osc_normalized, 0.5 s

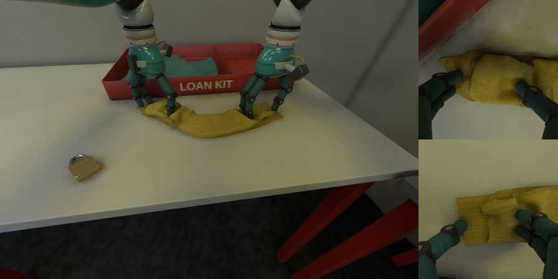R 547 -203 819, 0 1 -100, -25 97 1, 64, tips 0 -37 146, 12 44 146, -12 44 146. L 599 69 819, 1 0 -100, -64 -77 -1, 74, tips 0 45 145, 12 -41 147, -12 -52 146. Base. Head -8 42. Camera 190 -12 1052, 74 -10 -67, -14 -99 0

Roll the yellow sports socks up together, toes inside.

[0.000, 0.000, 0.000, 0.000, 0.000, 0.000, 0.06, 0.000, -0.005, -0.007, 0.000, -0.050, 0.003, 0.000, -0.056, 0.003, 0.007, 0.008, 0.003, 0.000, 0.000, 0.000, -0.16, 0.000, -0.020, -0.002, 0.000, -0.008, 0.000, 0.000, 0.050, 0.001, 0.000, 0.000, 0.000, 0.000, 0.000]
